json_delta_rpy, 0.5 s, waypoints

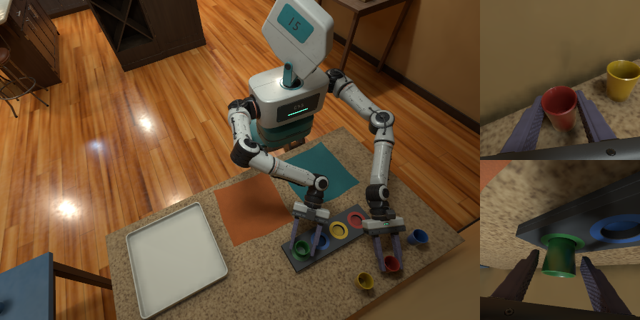R 640 -234 55, 62 -53 -58, 65 76 0, 68. L 809 26 46, 84 -23 -50, -27 -96 0, 50. Base. Camera 813 -467 995, -57 14 -81, 36 93 -8

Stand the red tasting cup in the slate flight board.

{"right": {"position": {"x": 9.5, "y": 3.1, "z": 67.4}, "rotation": {"roll": 5.9, "pitch": -3.5, "yaw": -3.1}, "grip": 0.62}, "left": {"position": {"x": -9.9, "y": 1.0, "z": 71.5}, "rotation": {"roll": 0.2, "pitch": 0.3, "yaw": 0.5}, "grip": 0.36}, "base": {"forward": -0.4, "left": 0.0, "turn_left": 0.0}}
